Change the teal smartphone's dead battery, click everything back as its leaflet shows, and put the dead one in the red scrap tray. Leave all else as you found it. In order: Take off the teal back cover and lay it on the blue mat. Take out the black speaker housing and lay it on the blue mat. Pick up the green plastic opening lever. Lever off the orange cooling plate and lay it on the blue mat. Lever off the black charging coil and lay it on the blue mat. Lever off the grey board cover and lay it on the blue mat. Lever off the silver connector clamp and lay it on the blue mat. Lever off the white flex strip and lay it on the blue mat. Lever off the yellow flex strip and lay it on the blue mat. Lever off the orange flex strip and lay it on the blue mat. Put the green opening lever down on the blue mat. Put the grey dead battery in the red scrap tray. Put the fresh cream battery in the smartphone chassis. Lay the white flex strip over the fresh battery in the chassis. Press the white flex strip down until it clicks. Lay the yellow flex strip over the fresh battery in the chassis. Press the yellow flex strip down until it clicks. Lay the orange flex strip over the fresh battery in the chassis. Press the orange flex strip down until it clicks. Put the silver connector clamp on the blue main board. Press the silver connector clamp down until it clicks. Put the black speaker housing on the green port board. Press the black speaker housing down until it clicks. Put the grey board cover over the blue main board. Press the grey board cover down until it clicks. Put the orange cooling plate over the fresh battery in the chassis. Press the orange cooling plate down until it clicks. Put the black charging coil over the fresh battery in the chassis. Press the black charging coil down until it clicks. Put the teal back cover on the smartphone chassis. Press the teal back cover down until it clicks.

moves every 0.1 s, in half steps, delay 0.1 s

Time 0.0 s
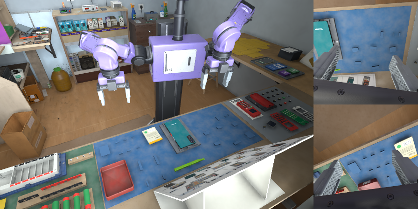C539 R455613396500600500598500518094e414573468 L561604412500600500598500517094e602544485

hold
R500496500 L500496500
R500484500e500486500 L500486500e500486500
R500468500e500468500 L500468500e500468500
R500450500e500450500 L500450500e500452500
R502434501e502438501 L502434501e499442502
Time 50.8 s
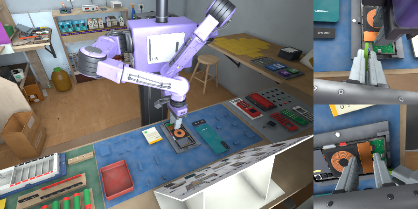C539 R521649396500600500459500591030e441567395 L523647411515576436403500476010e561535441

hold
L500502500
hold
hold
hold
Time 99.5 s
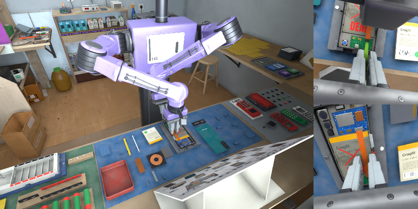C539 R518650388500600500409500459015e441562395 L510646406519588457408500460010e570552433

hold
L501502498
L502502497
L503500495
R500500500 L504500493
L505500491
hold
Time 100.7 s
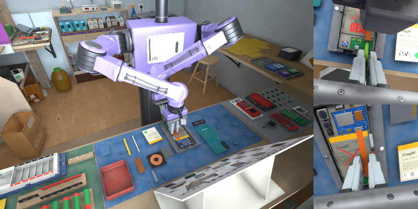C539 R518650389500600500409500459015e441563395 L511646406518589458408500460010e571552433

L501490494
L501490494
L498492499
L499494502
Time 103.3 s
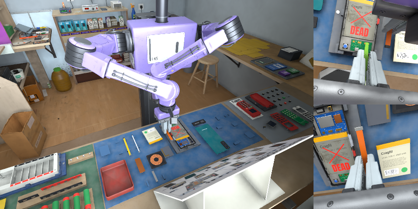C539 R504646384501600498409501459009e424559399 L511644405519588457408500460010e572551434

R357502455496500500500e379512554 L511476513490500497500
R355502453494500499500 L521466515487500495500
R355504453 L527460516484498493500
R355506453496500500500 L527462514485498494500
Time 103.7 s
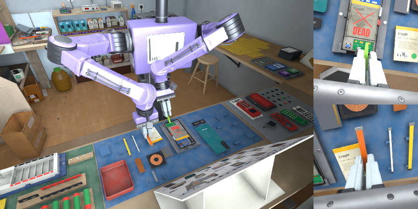C539 R485646377502600496409501459009e410561406 L512641406520586454408500460010e572548435

R363510456496500500500 L522470511488498493500
R385518462 L515482506
R412530471496500500500
R443536482 L503496502498500499500
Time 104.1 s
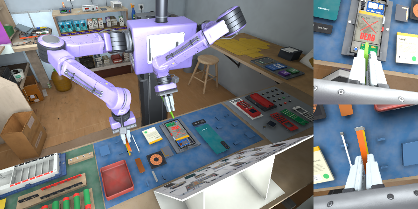C539 R464647370504600494409501459009e395564416 L516636408523582448409500459010e572543437

R470538492
R489530496
R497520498500500500510
R500512500500500500509 L500500500
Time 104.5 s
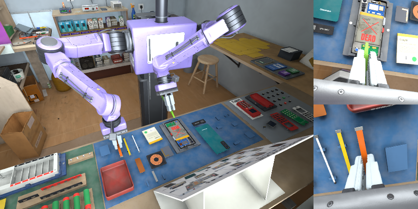C539 R457653368504600493409500459012e393567419 L516636409524582448409500459010e572542437

hold
hold
hold
hold
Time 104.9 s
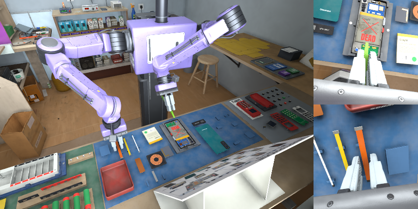C539 R457654368504600493409500459018e393567418 L516636409523582448409500459010e572542437

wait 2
R500496500 L501502494499506502500
R500488500 L504502486497512501500
R500472500 L508504470496524502500
R502458501500502500504 L509504457495534501500e539496509
R503448502500510500500 L511504446493544503500e551498512
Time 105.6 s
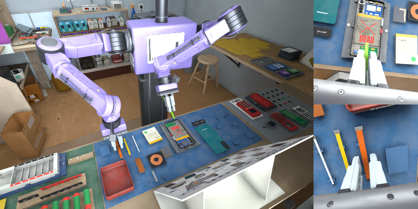C539 R457653368504600493409500459018e393566419 L516636407521581446407500464010e574543438

R506446501502520501511 L512506440491548504500
R509458501503532499500 L514504438491550504500
R512472503503542499507 L514506438491552504500
R514482504503548499500 L514506438491552504500
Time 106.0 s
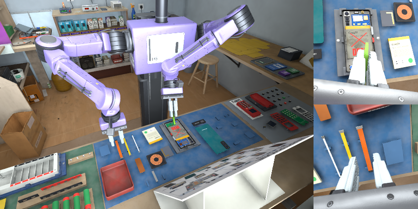C539 R458644368503600493405501469036e392565420 L518637397503579439401497490010e585543440

R514488504503552499507 L512506440491552504500
R514490504503554499500 L512506440490552506500
R516490505503554499507 L514506441491552504500
R516490505503554499500 L514506441491552504500
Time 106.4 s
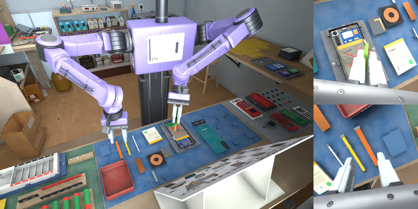C539 R459643369502600493400501492043e393564419 L520638388487577437401495515010e592546442

R516490505504554498507 L514506441491550504500
R515492506504554498500 L513506443491550504500e532514512
R516492505504554498507 L515506444491550504500e516506507
R516492505503554499500 L515504444491552504500
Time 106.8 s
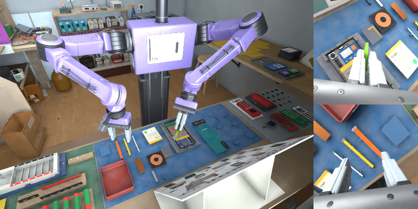C539 R462641369501600495402502522057e394563418 L522639379469573440409495541010e600549444

R516492505503554499507 L515504444491552504500
R514490504503554499500 L515504444490552506500
R514490504503554499507 L515504444490552506500
R514490504503554499500 L514504445490552506500
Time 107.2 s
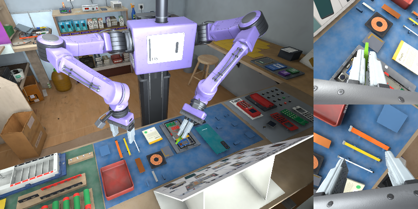C539 R464640370500600496413502549071e396563416 L524640370451570447424496565010e598548444

R516490505503552499507 L516504446491550504500
R515490506503554499500 L515510448492550502500
R516490505504552498506 L514518453492546502500
R516492505504552498500 L512536465495538501500
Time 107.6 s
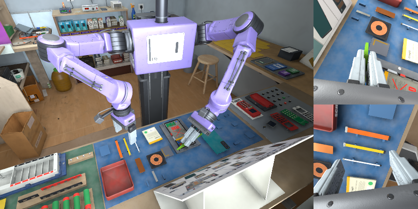C539 R467638371500600497430502572085e398562415 L526641362437566459444498583010e591549440

R514492504504550498503 L510550476495526501500
R511494504503540499500 L505556487497516501500
R510494503502530501500 L504552493
R505496503502518501500 L501538498
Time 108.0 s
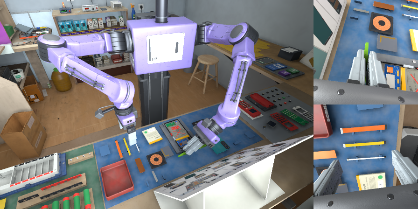C539 R469637371500600499454501589094e399562413 L528648357430564469460500592010e588561435

L500524500500500500514
L500512500
hold
hold
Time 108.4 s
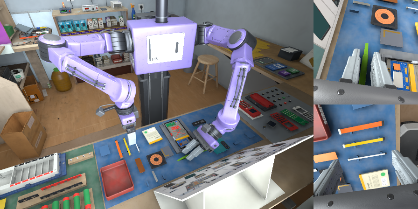C539 R469637372500600500459500591094e399562413 L528652356430564470461500592024e588563434

hold
hold
R500500500500480500500 L500496500
R500500500500458500500 L500490500
R500500500500426500500 L500474500
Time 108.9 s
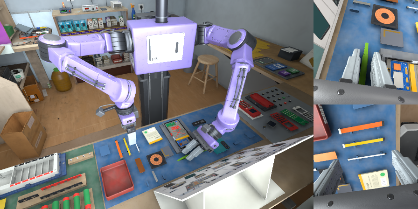C539 R469637372500600500455500590094e399562413 L528652356430564470460500592024e588563434

R502500501500400500500 L501458503500500500503
R502500501500382500500 L505446508499504497500
R502500501500374500500 L509442517497512493503
R500500500500372500500 L519454530496522488500
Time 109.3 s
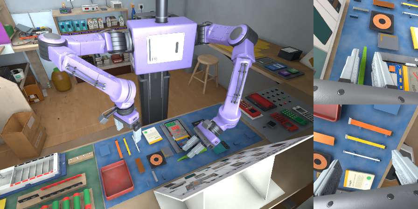C539 R469637372500600500417500556094e400561413 L528646357430565470461500592030e588559435

R500498500500370500500 L526470543492530482505
R499500502500370500500 L534486553493536477500
R500498500501370498500 L537494559491540476505
R500500500501370498500e500500500 L538498562490542473500
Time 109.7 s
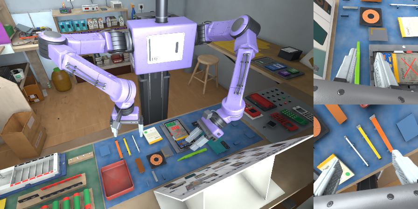C539 R470637372500600500402500481094e400559413 L533641364433571479478508597040e589549438

R500500500500374500500 L539500563490544473505
R500500500500390500500 L540500561490544473500
R502500501500412500497 L542500562490544473504
R513500498500438500500 L542500562490544473500
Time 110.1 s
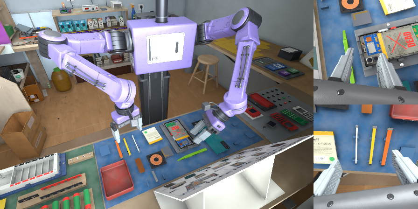C539 R469637372500600500427500432094e400558413 L538641373439578488499514599049e589545441

R528502496500458500491 L542500562490544473505
R553504492500464500500 L540500561490544473500
R577506488500462500492 L540500561490544473505
R598508484500456500500 L543500561491544472500
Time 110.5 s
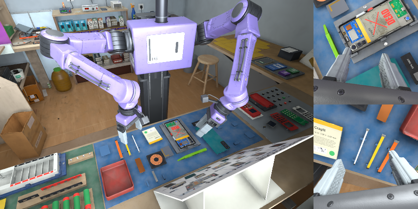C539 R474637371500600500447500415075e403557411 L545641382449586497525518595059e588538444

R609510481499452497491 L544498559491544472504
R616510481499450497500 L544498559490544473500
R616510481499448497491 L544498559490544473505
R618510482498448499500 L541498560490544473500
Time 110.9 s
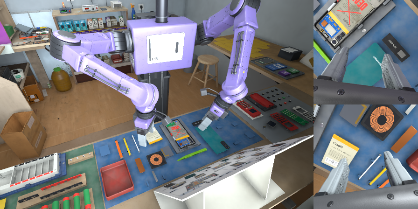C539 R490639368500600500470500405057e417556403 L551641391462592502548518586068e586532448

R618510482498448499492 L542498558490544473505
R618510482500448500500 L542498558490544473500
R619510480499448497491 L543498556490544473504
R619510480499448497500 L543498556490542473500
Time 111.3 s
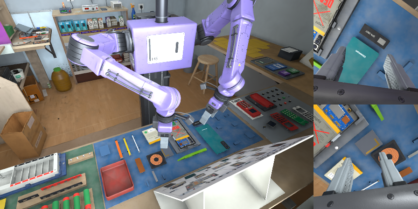C539 R511640365499600500501500400040e439558397 L559641401478597504572513569077e582524453

R618510482499450497493 L543496556490542473505
R613508481498450499500 L542496555490542473500
R608508483498454499497 L539496551490540473500
R588508485498460499500 L533498543492532479500
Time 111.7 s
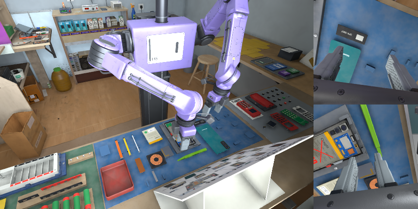C539 R528642362500600500528500404030e456562396 L565640410493600502586505550082e577518458

R567506489498470499500 L524498530495524485500
R539502493 L515498518498514492500
L507498509
R507500497
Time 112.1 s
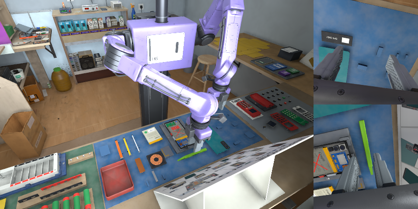C539 R537643361500600500539500408030e464564397 L568640414499600500591501541082e574516461

hold
hold
hold
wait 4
R498512499500500500497
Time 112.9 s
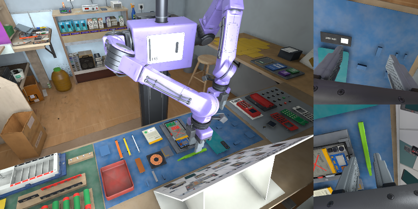C539 R537643360500600500540500408030e465565397 L568640414499600500591500541082e574516461

R498526499500500500496
R499546497
R499558497
R498556499
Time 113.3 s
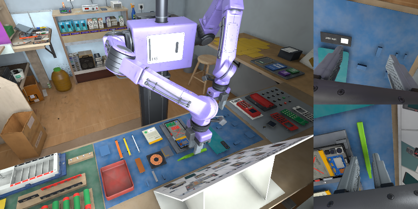C539 R537648360500600500540500408026e466568397 L568640414499600500591500541082e574516461

R500544500
R500530500
R500518500 L499500502
R500510500
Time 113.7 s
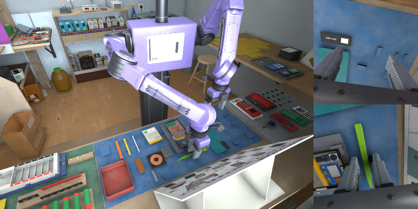C539 R537654360500600500540500408026e467571397 L568640414499600500591500541082e574515461

hold
hold
R500500500500502500474
hold
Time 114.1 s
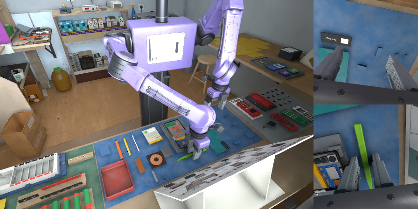C539 R537655360500600500540500408024e467572397 L568640414499600500591500541082e574515461

hold
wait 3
R500496500
R500490500
R500474500
